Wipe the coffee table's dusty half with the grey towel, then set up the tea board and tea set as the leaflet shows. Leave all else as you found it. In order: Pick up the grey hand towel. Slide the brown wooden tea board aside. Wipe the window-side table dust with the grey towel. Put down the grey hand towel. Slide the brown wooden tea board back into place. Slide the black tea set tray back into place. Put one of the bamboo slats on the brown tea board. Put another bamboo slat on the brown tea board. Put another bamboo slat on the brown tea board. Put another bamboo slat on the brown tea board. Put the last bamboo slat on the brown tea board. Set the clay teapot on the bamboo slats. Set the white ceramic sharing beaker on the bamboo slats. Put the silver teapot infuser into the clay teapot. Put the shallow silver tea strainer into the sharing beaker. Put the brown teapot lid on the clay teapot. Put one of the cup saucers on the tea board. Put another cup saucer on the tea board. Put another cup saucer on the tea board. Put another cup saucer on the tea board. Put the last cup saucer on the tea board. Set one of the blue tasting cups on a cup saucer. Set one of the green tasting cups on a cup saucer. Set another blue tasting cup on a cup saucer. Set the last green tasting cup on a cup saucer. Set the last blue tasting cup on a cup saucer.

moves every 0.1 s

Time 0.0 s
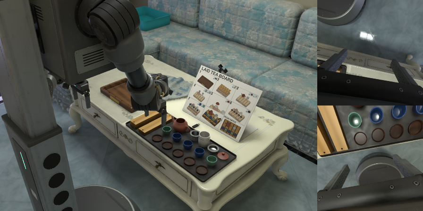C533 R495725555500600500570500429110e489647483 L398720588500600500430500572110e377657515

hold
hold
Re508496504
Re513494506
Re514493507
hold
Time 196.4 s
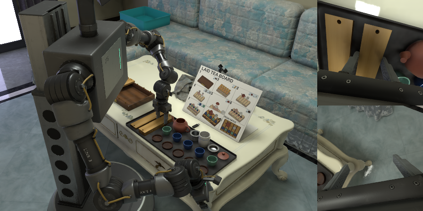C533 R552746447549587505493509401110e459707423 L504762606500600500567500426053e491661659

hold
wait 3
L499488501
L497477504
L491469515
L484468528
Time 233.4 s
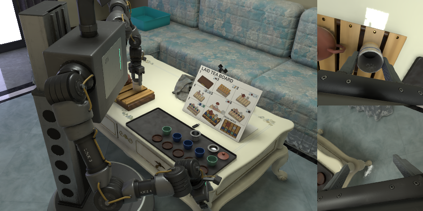C533 R552746447549587505493509401110e459707424 L464742684500600500567500426058e443614675

hold
L500500500
L500500500500501500510
hold
L500499499500500500500
hold
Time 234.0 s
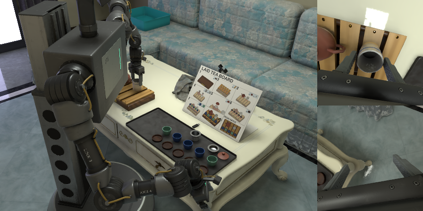C533 R552746447549587505493509401110e459707424 L464742684500600500567500426068e444614675

L500493500
L500483500
L500469499
L500456498e478470492
L508461489e484475493
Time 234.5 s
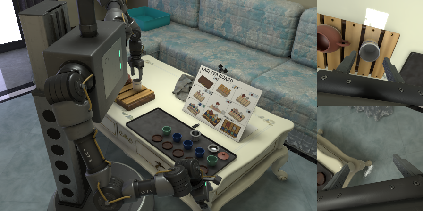C533 R552745447549587505493509401110e459707424 L464729683500600500567500426068e438606673

L519483475e498493498
L529505462e516509504
L533516458e527518508
L532517457e532520508
L533516456e537524506
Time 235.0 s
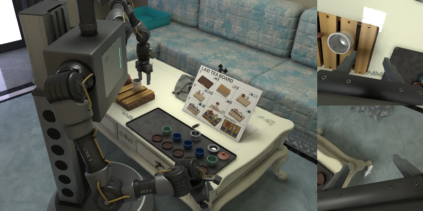C533 R552745447549587505493509401110e459706423 L479732664500600500567500426068e445608675

L533514454
L534510454
L534508454
L534508454
L535508453
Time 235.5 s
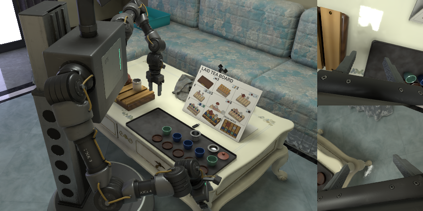C533 R552746447549587505493509401110e459707424 L496737641500600500567500426068e466621675

L535507453
L535507453
L534507455e553527480
L534508454e556523475
L534508454e555521471
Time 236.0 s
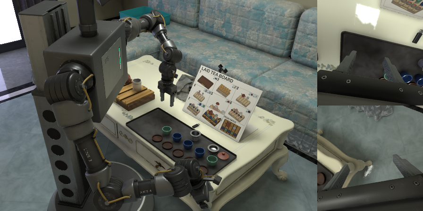C533 R552745447549587505493509401110e459707423 L513741618500600500567500426068e492635667

L534507454
L534507454
L534507454
L535507454
L534507454
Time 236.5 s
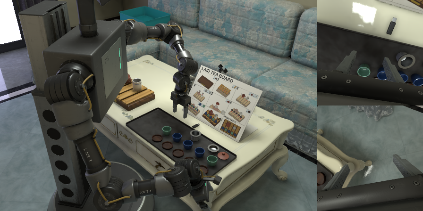C533 R552746447549587505493509401110e459707423 L531745595500600500567500426068e516645649

L534508453
L533507455500500500503
L532507456
L529506462
L522504470
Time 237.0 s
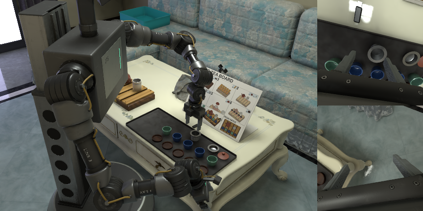C533 R552746447549587505493509401110e459707423 L547748573499600500567500426071e532651627

L513502483
L506501492
hold
hold
hold
L499509500e501502497
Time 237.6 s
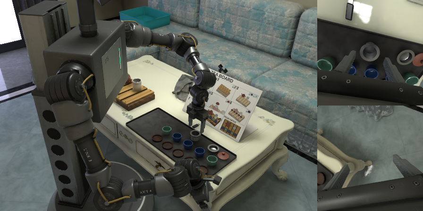C533 R552746447549587505493509401110e459707423 L549749570500600500567500426071e534652622

L499518500
L499522500
L499519500
L499512500
L500504500500500499482
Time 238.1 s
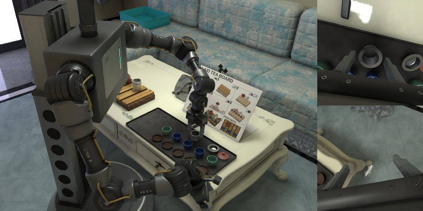C533 R552746447549587505493509401110e459707424 L549757570500600500567500426071e534656620

hold
L500500500500500500500
hold
L500500500
hold
hold
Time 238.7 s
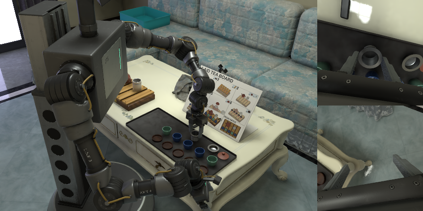C533 R552746447549587505493509401110e459707424 L549757570500600500567500426057e534656620

L497490504
L493480509
L484475521
L474478533
L468482541
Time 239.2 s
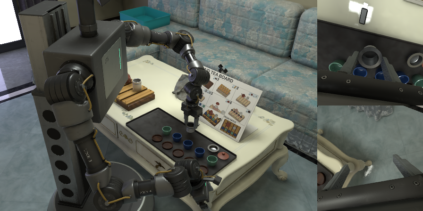C533 R552746447549587505493509401110e459707424 L541748580501600500567500426057e530651630

L467484544
L466487544
L465488544
L465489544
L466489545
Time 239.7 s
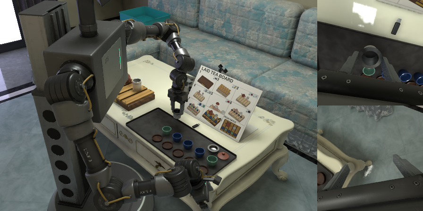C533 R552746447549587505493509401110e459707424 L524742602500600500567500426057e513644652

L466489544
L465488545
L465488545
L465488545
L466489544
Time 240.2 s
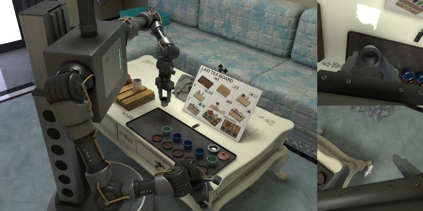C533 R552746447549587505493509401110e459707424 L506736625500600500567500426057e487632669

L466489545
L466488544
L465488545e442471510
L465488545e442473505
L466488545e444473501
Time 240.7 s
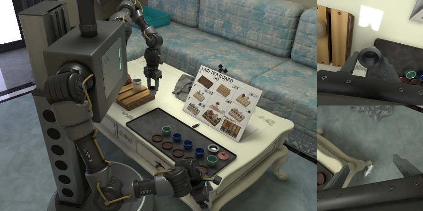C533 R552746447549587505493509401110e459707423 L489730647500600500567500426057e458617676

L465488545e449473497
L466489544e455477494
L465490545e460479492
L465491546e463481491
L465492546
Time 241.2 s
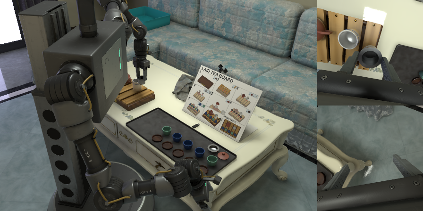C533 R552746447549587505493509401110e459707424 L471725670500600500567500426057e436606673

L466493545
L465495545
L464497546
L464498546e486499496
L464500546
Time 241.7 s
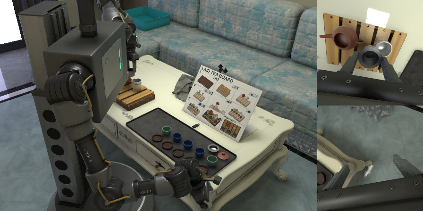C533 R552746447549587505493509401110e459707424 L453723693500600500567499426057e426602669

L466502544
L469505541
L477509531
L485512520
L493509509
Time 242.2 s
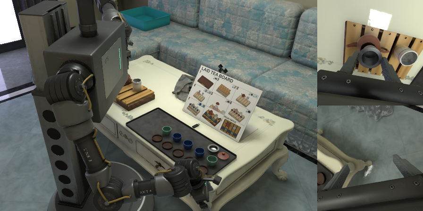C533 R552746447549587505493509401110e459707424 L441727709500600500567499426057e426607671

L497503503
hold
hold
hold
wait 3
L500507499
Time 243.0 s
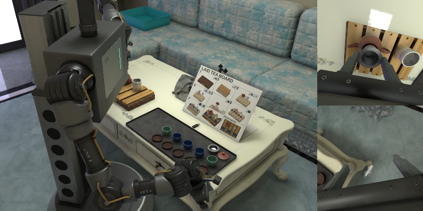C533 R552746447549587505493509401110e459707424 L441727709500600500567500426057e426608671

L500514499
L500520499
L500520500
L500519500
L500517500
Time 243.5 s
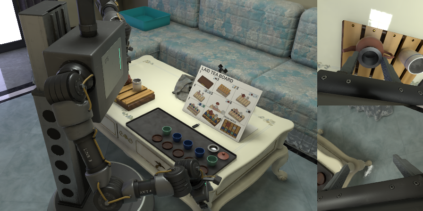C533 R552746447549587505493509401110e459707424 L441737709500600500567500426057e428615672

L500511499
hold
hold
hold
L500502500
L500501500499500499510
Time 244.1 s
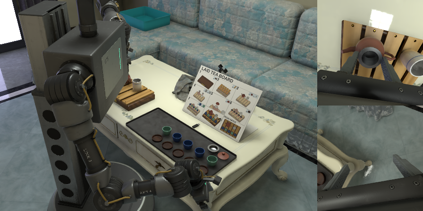C533 R552746447549587505493509401110e459707423 L441738709500600501567501426057e429617672

L500500500499500499508
hold
L500499500
L500497499
L502491496
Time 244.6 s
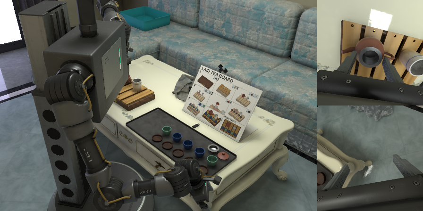C533 R552746447549587505493509401110e459707424 L441738709500600500567500426065e428617672

L507486491e494486497
L518485477500498500500e494485497
L528489464500496500500
L535494456500494500500
L536498454500493500500
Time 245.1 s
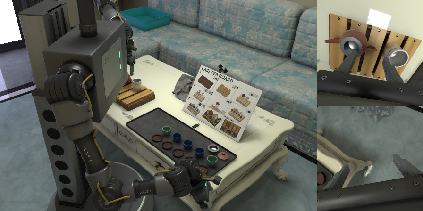C533 R552746447549587505493509401110e459707423 L451732696500600500571500429065e427610671

L537500453500492500500
L537501453499493500500e512505504
L537502454499494500500e515509505
L537503454499494500500e520513506
L537504453500493500500
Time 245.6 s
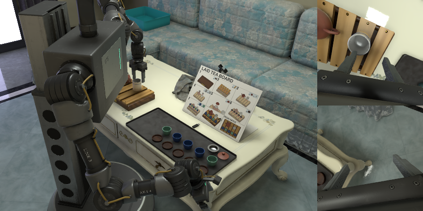C533 R552746447549587505493509401110e459707424 L469733673500600500579500438065e433612673

L537504454500493500503
L537506453500494500500
L536507454499494500500
L536508454499494500500
L536508455500494500500
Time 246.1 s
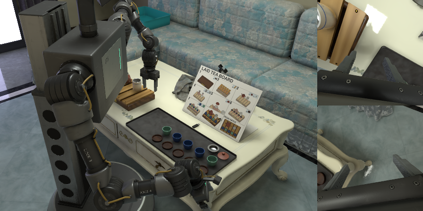C533 R552746447549587505493509401110e459707424 L488736650500600500585500448068e455620676

L536508454500494500500
L536508454500493500500
L536508453500493500500
L536508454500494500500
L537508453500494500500e565518473
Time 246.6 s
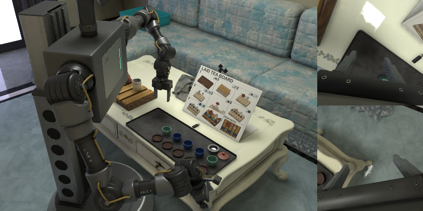C533 R552746447549587505493509401110e459707424 L506740626500600500590500457068e486631670

L537508454500494500500e563514469
L537507454500493500500
L535508455500493500503
L536508454500494500500
L536508454500494500500
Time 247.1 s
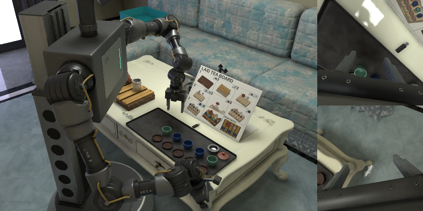C533 R552746447549587505493509401110e459707424 L525744603500600500595500468071e515638652

L537507453500494500500
L536507454500494500500e537509455
L536508454500494500500e534507453
L536508455500494500500
L537508454500493499500
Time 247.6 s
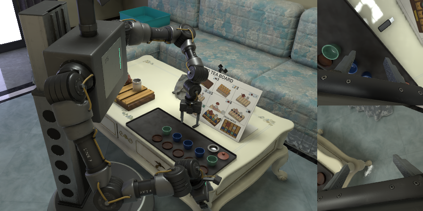C533 R552746447549587505493509401110e459707423 L543748580499600500598501478071e533643629

L536508454500493499500
L537508453500494499500
L536507454500494500500
L535507456500494500500
L532507459499494499500e510507451
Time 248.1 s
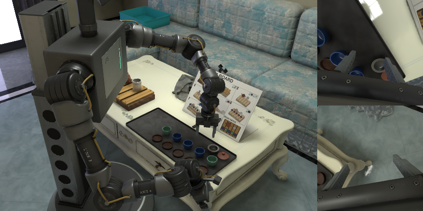C533 R552746447549587505493509401110e459707423 L562752557499600501599501490071e542649603

L526506466499495499500e507504458
L520503475500497499500
L511501488
L504500496
hold
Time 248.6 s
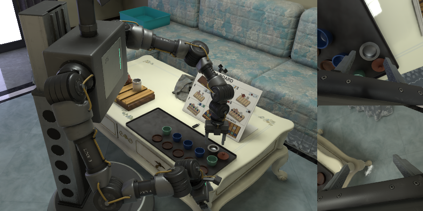C533 R552746447549587505493509401110e459707424 L570754546500600500600500494071e544650589

hold
hold
hold
L500500501
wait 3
L499509501
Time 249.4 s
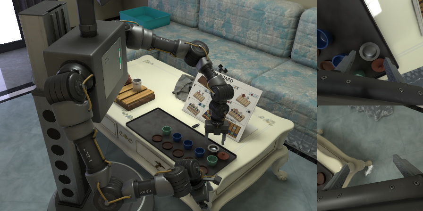C533 R552746447549587505493509401110e459707424 L570754546500600500600500494071e544650589

L499518501
L499522501
L500519499
L499512500
L499505500500500500483
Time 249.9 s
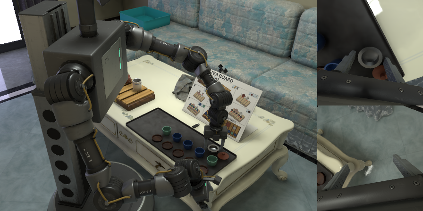C533 R552746447549587505493509401110e459707424 L570763547500600500600500494071e542656587

hold
L500500500
hold
hold
hold
L497489504
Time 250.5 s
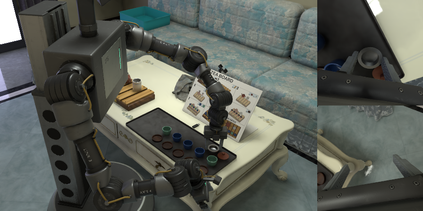C533 R552746447549587505493509401110e459707424 L570763547500600500600500494058e542656587

L492479510
L482475524500501500500
L472479536500503500500
L466483545500505500500
L464486547500506501500e488485555
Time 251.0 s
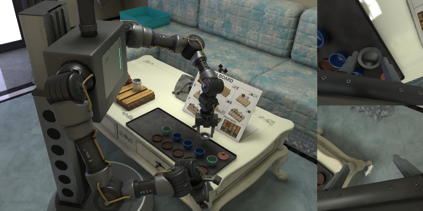C533 R552746447549587505493509401110e459707423 L558752562501600500599499490058e541649607

L464489547500506501500e485485552
L464490547500506501500
L463491548500505501500
L464490548500505501500
L463490548500505501500
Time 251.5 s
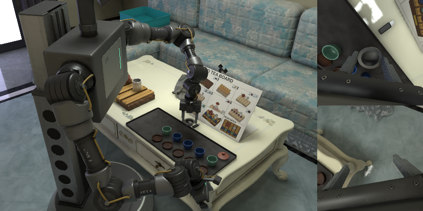C533 R552746447549587505493509401110e459707424 L540747586500600500598500480058e531643633

L464490546500505500500
L464491547500505500500
L464491547500505500500
L463490548500505501500
L463490547500505500500
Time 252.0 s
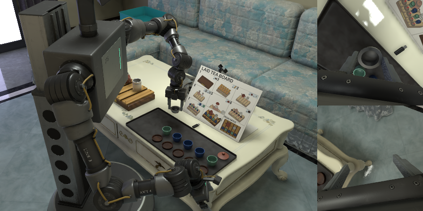C533 R552746447549587505493509401110e459707424 L521742610500600500596500471058e510637656

L464490547500505500500
L464491547500505500500
L464490547500505500500
L464490547500505500500
L464490547500505500500
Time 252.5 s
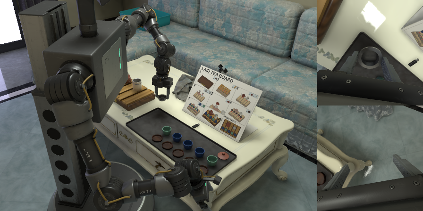C533 R552746447549587505493509401110e459707424 L503737634500600500593500463058e479628672

Re500500500 L464490547500505500500e435482513
L464490547500505500500e434483509
L464491546500505500500e437483503
L463490548501505500500e443482499
L463490548501506500500e449483496
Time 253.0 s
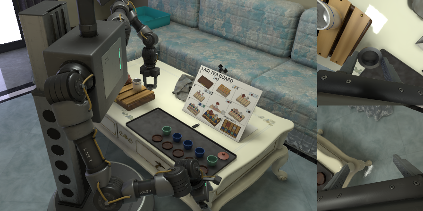C533 R552746447549587505493509401110e459707424 L484732657500600500589500455058e448619676

L464490548501506500500e453484493
L465492547500506500500
L465494546500505500500
L466497544500504500500
L473504534501503500500
